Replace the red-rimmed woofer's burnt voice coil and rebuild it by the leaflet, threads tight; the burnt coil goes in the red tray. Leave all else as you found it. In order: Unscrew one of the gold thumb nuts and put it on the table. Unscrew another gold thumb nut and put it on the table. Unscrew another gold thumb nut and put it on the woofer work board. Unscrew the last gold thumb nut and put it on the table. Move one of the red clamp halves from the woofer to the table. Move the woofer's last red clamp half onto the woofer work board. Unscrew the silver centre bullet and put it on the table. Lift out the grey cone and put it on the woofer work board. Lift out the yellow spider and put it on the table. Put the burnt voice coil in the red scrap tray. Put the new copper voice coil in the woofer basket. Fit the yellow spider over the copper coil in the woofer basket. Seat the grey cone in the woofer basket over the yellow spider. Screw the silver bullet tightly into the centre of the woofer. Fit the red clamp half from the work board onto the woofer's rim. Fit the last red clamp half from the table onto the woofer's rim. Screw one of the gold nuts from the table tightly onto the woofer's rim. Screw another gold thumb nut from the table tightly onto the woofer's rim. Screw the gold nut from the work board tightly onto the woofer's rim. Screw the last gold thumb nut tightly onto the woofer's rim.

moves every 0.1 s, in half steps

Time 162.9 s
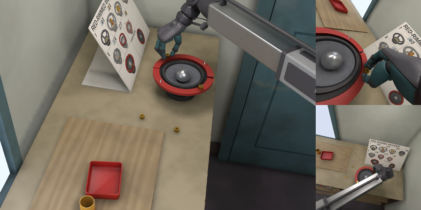C544 R527732563500600500407500463021t516530621i524565622m507566622r492528568l483530559e564680556

R500498500501568498500t499499501r500502507l499500506
R499498497503598499500r499502506l499502509
R499498497503606499500r500500505
R499498497502608501500r500501503l500502506
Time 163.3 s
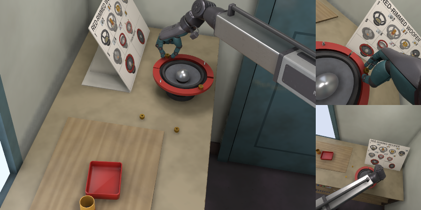C544 R528732563501600499405501532022t515529622i524566622m506566622r491530576l482532568e568680540

R498498499504608502500r500501503l500501502
R498498499504608500500l500501502
R496500498503608499500
R496500498503608499500
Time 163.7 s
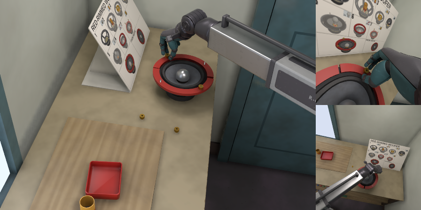C544 R527732563500600498448501585022t515529622i524566622m506566622r491531578l481533570e561679522

R497500501504610497500
R497500501504610497500
R497502501504608497500
R497502501504608497500
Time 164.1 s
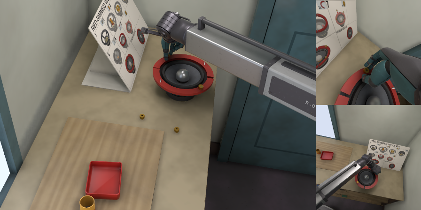C544 R527733563499600499535501594022t515529622i524566622m506566622r491531578l481533570e542680517

R496500503502608496500
R497500501502586496500
R497500501502542496500
hold
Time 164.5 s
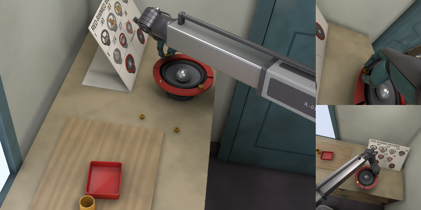C544 R527733563500600501575500566022t515529622i524566622m506566622r491531578l481533570e527680524

hold
R500500500498500499500t500502500i500501501
Rt500505500i500498501m500496501
Rt500505500i500496500
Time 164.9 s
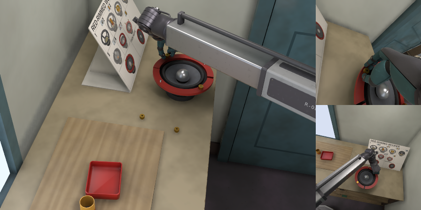C544 R527733563500600500575500566020t515531622i524566623m506566623r491531578l481533570e526680524

Rt500505500i500493499m500496500
Rt500501500i500498500m500499500l501500500
Rt501506497i499497499m500498498r500500498l501499499
Rt502514494i499494499m500494497r500499496l501499497
Rt503522490i498490497m499490495l502499496
R500498500500492500500t502520491r500499496
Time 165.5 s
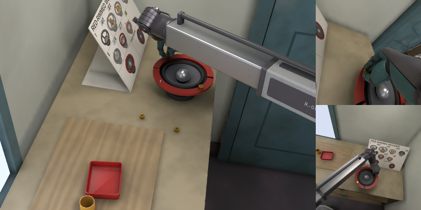C544 R527733563500600500575500566010t516535621i524560622m506561622r492531576l482532568e526681524

R500498500500456500500i498491498r500499496l502500496
R502498501500416500500r500499496l501499496
R503498499499398502500r500499496l501499496
R503498499499392502500i499491497r500499496l501499496
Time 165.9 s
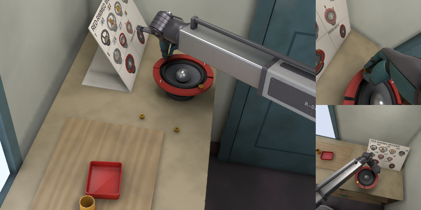C544 R527733563500600500542500591009t516536621i523559622m505560622r492530572l483531563e539680517

R502498501500390500500
R502498501500394500500t501519492r500499496l501500497
R502498501499394502500
R502498501498392504500r500499496l500500498
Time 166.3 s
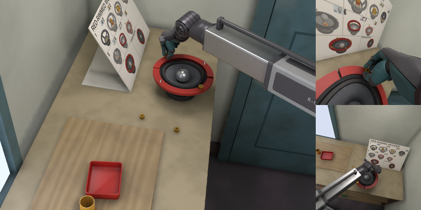C544 R527733562502600500463501593009t515536621i523560622m505560621r492529569l484530559e558680520

R501498503498392504500
R501498503496392503500
R499498502496392503500r500500497l500501499
R499498502496390503500
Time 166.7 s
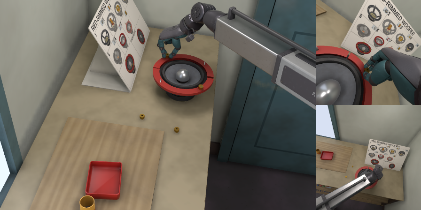C544 R528733563501600500404501527008t515536621i523560622m505560621r492528566l483530557e568680537

R499498502496392503500
R496498503497400501500t501514495i499493499m500493498
R496498503497438501500t500505498i500498499m500498499r500500501
R497498501497478501500t500500499i500501500m500501500
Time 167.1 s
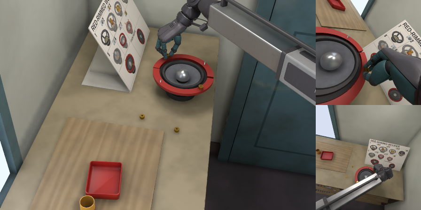C544 R527733563501600501407501464009t515536621i524560622m505560622r492528565l483531556e564680555

Rt500500499
Rt500500499i500501500m500501500
Rt500500499i500502500m500502500
Rt500498500i500503499m500504500
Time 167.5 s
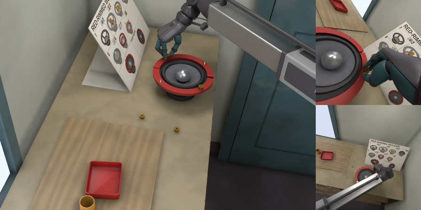C544 R527732563500600500408500461013t515534621i524561623m505562622r492528566l483531556e564680556

Ri500503499m500503500
R498500499500508500500i500501500m500501500
R498500499500544500500t500498500r500500502l500500502
R499500497500584500500t500497501i500500501m500500501r500500504l500500508
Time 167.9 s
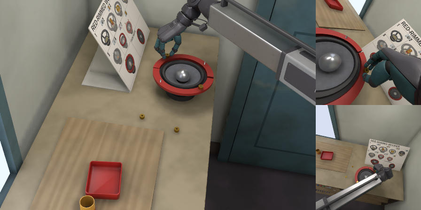C544 R527732563500600500406500467017t515532621i524564622m505565622r492528566l483531556e565680552

R502498496501604498500i500502500m501501501r499502508l499500506
R501498498503608499500t500498501i500502500m501502501r499502507l499501509
R499498497504608500500i500502500l499501505
R499498497504608500500r500502505l500501506
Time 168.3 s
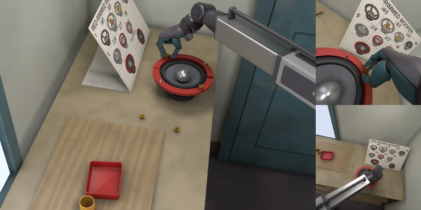C544 R528732563501600499413501550021t515529622i524565623m506566623r491530574l482531566e567679532

R496498498504610500500r500501503l500501504
R496500500503608499500l500501504
R497502501503608499500r500500501
R497502501504608497500
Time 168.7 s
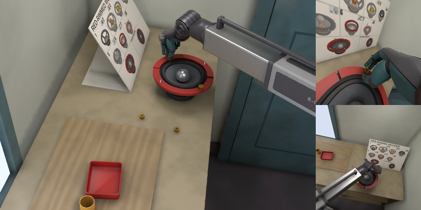C544 R527732563499600498476502597022t515529622i524566623m506566623r491531578l482532570e554679518

R497500501504608497500
R497500501504608497500
R497502501504608497500
R497502501502602496500
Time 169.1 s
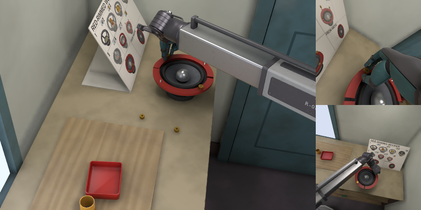C544 R527733563499600500554501584022t515529622i524566623m506566623r492531578l482532570e534680520

R499500502500564496500
hold
hold
hold
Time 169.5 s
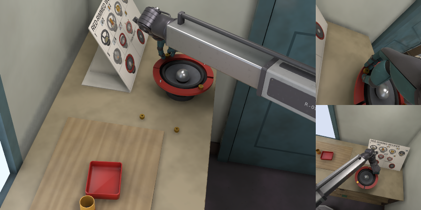C544 R527733563500600500575500566022t515529622i524566623m506566623r492531578l482532570e526680524

R498500499500500500500
Rt500502500m500498500
Rt500505500i500497500m500495500
hold
Rt500505500i500496500m500495500
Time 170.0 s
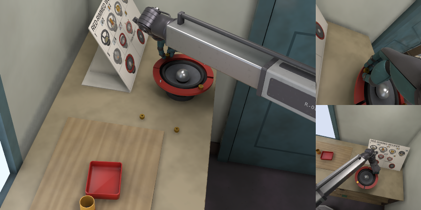C544 R527733563500600500575500566015t515533622i524564623m506562623r492531578l482532570e526680524

Ri500496500
Rt500499500
Rt501503499i499500500m500498499r500500499
Rt501508497i499499500m500496498r500499497l501499498
R500502500500494500500t501511496i499497499m500495497r500499496l502499496
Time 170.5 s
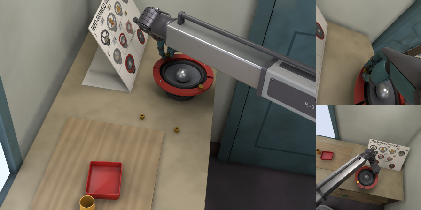C544 R527733563500600500575500566012t515534622i523562623m506560623r492531578l482532570e526680524

R500500500500456500500m500495498r500499496
R500500500498414499500t501510497i500495499m499494498r500499496l502500496
R502500501500398500500t501510497r500499496l501499496
R502498501499394502500t501511496r500499496l501499496
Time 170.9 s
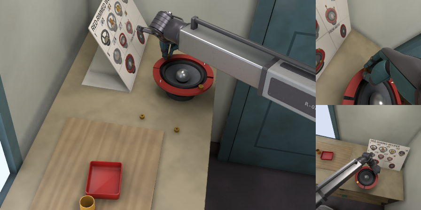C544 R527733563501600500531500595009t516535621i524560622m506559622r492530573l483531564e539680517

R502500501499394502500t500511496r500499496l501499496
R500500500499392502500r500499496l501500496
R500500500499392502500t499510496r500499496
R502500501498392504500r500499496l500500498
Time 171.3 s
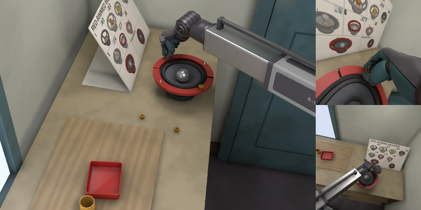C544 R527733562502600500453501588008t516536621i524560622m505559623r492528569l484530560e558680520

R501500503498394504500m501494498r500500496l500500498
R499500502498394504500
R499500502496392503500
R499500502496392503500t499510497r500500497
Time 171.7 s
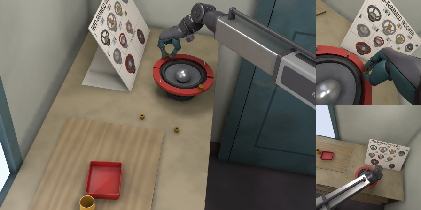C544 R527733563501600501404501528009t515536621i524560622m506560623r492528566l483530557e568680537

R499500502497392501500
R497500501496398500500
R499494502496436500500
R499490502
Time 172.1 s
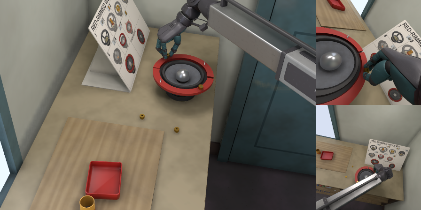C544 R527733563501600501407501465009t515536622i524560622m507560623r492528565l483530557e564680555

R498490499t500509497i499498500m499494498r500501498
R498496499t499505498i499500500m500496498
Rt499504499r499501499l500501502
Rm500496498r499501500l500500503
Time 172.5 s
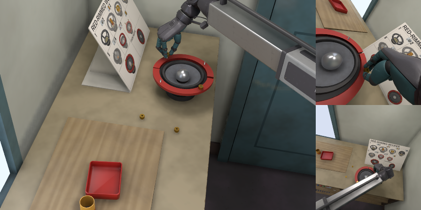C544 R527731563500600500408500461010t515535622i523561622m506560623r492529565l483531557e564679555

R498496499t500506498
R493478492500502500500t500506498
R483462481500506500500t500505498i500499500r500500499l501500502
R459470451500516500500r500501500
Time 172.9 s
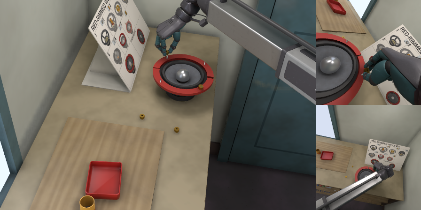C544 R526727561500600500407500463010t515535622i523561623m506560623r492529566l483530559e562675553

R434486420500526500500l501501503
R423496401500530500500t499504499
R424498395500532500500t499505499
R427500394502534501500r500499499l501500501
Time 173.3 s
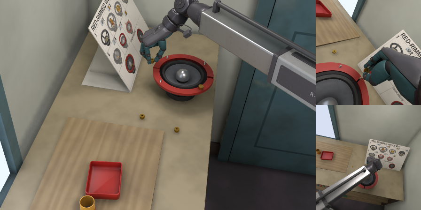C544 R511725542501600500401501483010t515535622i524561623m506560623r492530568l483531560e552673530

R430500391502534501500t500507498m500495498r500499498l501500500
R438500390499532502500r500499497
R440500389499532502500l501500499
R445500389502532501500t499506498
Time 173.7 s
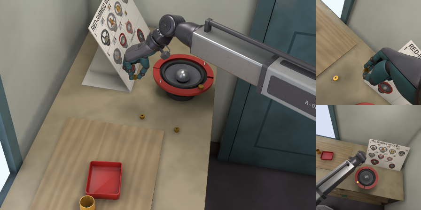C544 R498725521500600499400500506010t515535622i524561623m506560623r492529567l483531559e543673502

R448500386502532501500
R452502383500534500500
R458510389500532500500
R468534414500524500500
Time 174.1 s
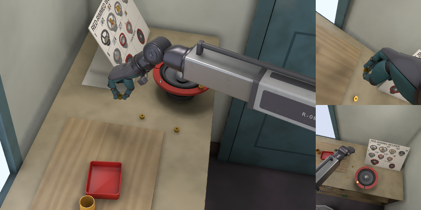C544 R486726492501600500406501533010t515535622i524561623m506560623r492529566l483531558e535674474

R479560441499516502500
R491578469499510502500
R498584490
R500580500
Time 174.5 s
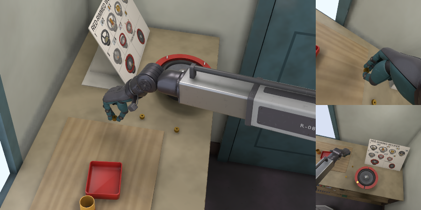C544 R483742484500600500409500541010t515535622i524561623m506560623r492529566l483531558e532687465

R499568502
R499546502
R501528503
R502520501
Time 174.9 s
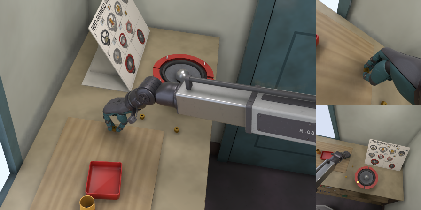C544 R483753484500600500409500541010t515535622i524561623m506560623r492529566l483531558e532697465

R502520501t500504499m500496499
R499512502t500501500m500499500r500500499l500500501
Rt500499500i500501500m500501500r500501500l501500500
Rr499500500l501500500
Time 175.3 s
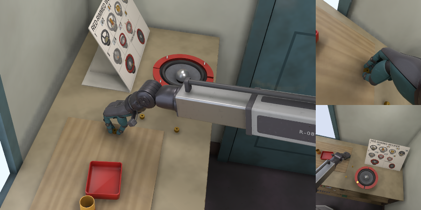C544 R483755484500600500409500541011t515534622i524561623m506560623r492529566l483531559e532699465

Ri500502500r499500500l501500500
Rt500499500m500501500r500499500
Rt500497500i500504501m500503500
Rt500493499i500506500m500507499r500500503l500500502
